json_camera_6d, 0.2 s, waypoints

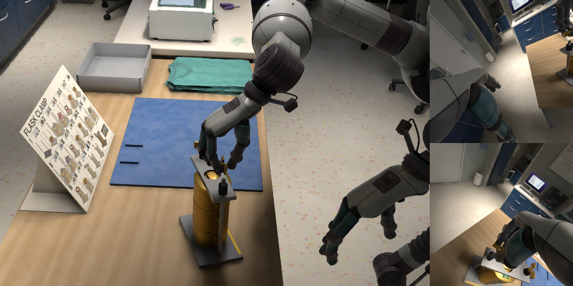R 20 46 1245, -4 84 54, -98 8 -19, 10, tips 22 40 153, 34 70 154, 9 71 154. L 274 185 1021, -5 84 54, 91 -18 36, 119, tips 22 14 152, 30 -130 154, 6 -130 154. Base. Camera 1019, 4 -84 -54
{"right": {"position": [0.020, 0.046, 1.245], "rotation": [0.206, 0.533, -0.821, -0.978, 0.079, -0.194], "gripper": 0.010, "thumb": [0.022, 0.040, 0.153], "index": [0.034, 0.070, 0.154], "middle": [0.009, 0.071, 0.154]}, "left": {"position": [0.274, 0.185, 1.021], "rotation": [-0.405, -0.513, 0.757, 0.913, -0.183, 0.364], "gripper": 0.119, "thumb": [0.022, 0.014, 0.152], "index": [0.030, -0.130, 0.154], "middle": [0.006, -0.130, 0.154]}, "base": [0.000, 0.000, 0.000]}

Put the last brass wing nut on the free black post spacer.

{"right": {"position": [0.021, 0.050, 1.246], "rotation": [0.198, 0.527, -0.827, -0.979, 0.071, -0.189], "gripper": 0.000, "thumb": [0.022, 0.051, 0.150], "index": [0.033, 0.066, 0.153], "middle": [0.009, 0.065, 0.151]}, "left": {"position": [0.274, 0.185, 1.021], "rotation": [-0.405, -0.514, 0.757, 0.913, -0.183, 0.364], "gripper": 0.119, "thumb": [0.022, 0.014, 0.152], "index": [0.030, -0.130, 0.154], "middle": [0.006, -0.130, 0.154]}, "base": [0.000, 0.000, 0.000]}
